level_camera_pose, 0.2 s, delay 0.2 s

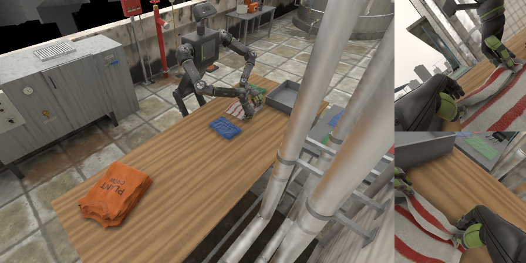R 347 1082 1313, -13 95 28, 77 28 -57, 4, tips 16 34 126, 25 53 126, 3 54 127, -13 49 123, -28 50 109. L 448 1072 1443, 30 82 -49, -47 58 67, 20, tips 15 -29 125, 21 -64 125, 4 -65 125, -13 -65 122, -27 -67 110. Base. Camera 1113, -3 68 73, 100 4 0
R587771578487595528577528443004t500500500i500500500m500500500r500500500l500500500 L612768611530582451453558567020t500500500i500500500m500500500r500500500l500500500 B500500500

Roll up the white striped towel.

R587771578487595528577528443000t504538482i494482491m502488494r500498499 L612766610514594468445534576036t501509500i500491500m500492500r500491500l500491499
